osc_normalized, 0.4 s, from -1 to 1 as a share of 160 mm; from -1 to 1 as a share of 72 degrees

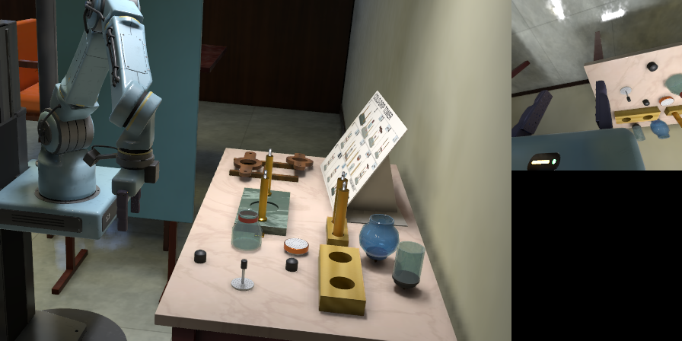R 361 -433 190, 0 0 -100, 0 100 0, 72. Camera 671 -1547 702, -7 94 -35, 99 10 7

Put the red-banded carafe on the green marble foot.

[0.242, 0.383, 0.028, 0.000, 0.000, 0.013, -0.86]
